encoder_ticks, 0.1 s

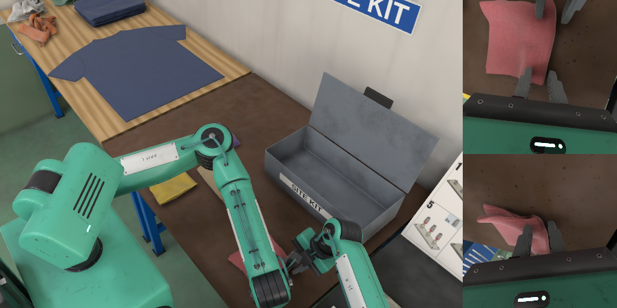R joints 81 49 -87 107 -69 80 -128, 499 -160 28, -31 37 -88, -2 -92 -39, 27. L joints 98 -18 -104 95 87 -100 107, 401 -156 29, 32 36 -88, -1 -92 -39, 27. Torso joints 509. Base. Camera 49 -481 1012, 43 55 -71, 78 -63 -2
2968,2604,1061,3262,1260,2954,597,27,3165,1844,868,3133,3035,905,3269,27,509,0,0,2048

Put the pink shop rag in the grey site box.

2979,2612,1057,3262,1257,2981,603,27,3163,1837,880,3120,3027,915,3271,27,509,0,0,2048
